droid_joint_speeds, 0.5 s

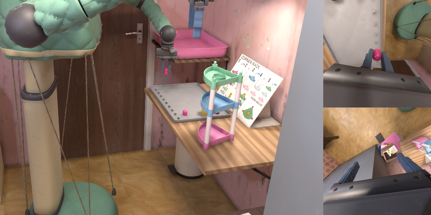R joints -59 85 85 102 93 -116 8, 523 -763 1463, 0 0 -100, 0 100 0, 110. L joints 60 55 -90 130 -120 82 -12, 512 191 999, 0 1 -100, -100 -1 0, 24. Torso joints 914. Base. Camera 383 -1832 1712, 5 91 -42, 100 -3 5

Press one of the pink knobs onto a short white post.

[0.00, 0.00, 0.00, 0.01, 0.00, 0.00, 0.01, 0.00, 0.17, -0.43, 0.10, -0.10, 0.19, 0.24, 0.00, 1.00, 0.000, 0.000, 0.000, 0.000]
